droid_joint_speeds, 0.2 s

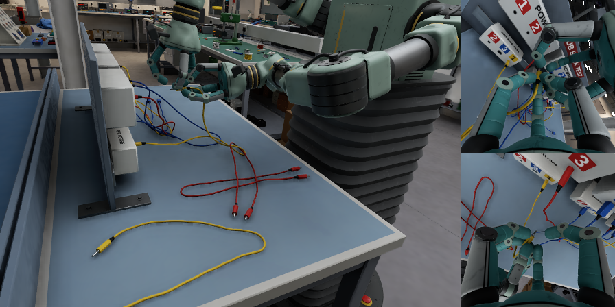R joints 110 15 -114 79 -102 85 -55, 605 -72 194, 19 -2 -98, 1 -100 2, 28, tips 0 -21 132, 18 10 133, -21 11 133. L joints 76 10 -101 115 33 -119 -43, 572 -63 190, 97 -17 -18, 18 -3 98, 4, tips 0 12 146, 10 -6 146, -5 -4 146. Torso joints 402. Base. Camera 791 623 384, -41 -79 -46, -90 42 8

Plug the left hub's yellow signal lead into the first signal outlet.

[0.21, 0.24, -0.01, 0.13, 0.08, 0.13, -0.20, 0.82, 0.000, 0.000, 0.000, 0.000, 0.000, 0.000, 0.017, -0.004, -0.004, 0.00, 0.00, 0.00, 0.00, 0.00, -0.01, 0.00, 1.00, 0.000, 0.000, 0.000, 0.000, 0.000, 0.000, 0.000, 0.000, 0.000, 0.000, 0.000, 0.000, 0.00]
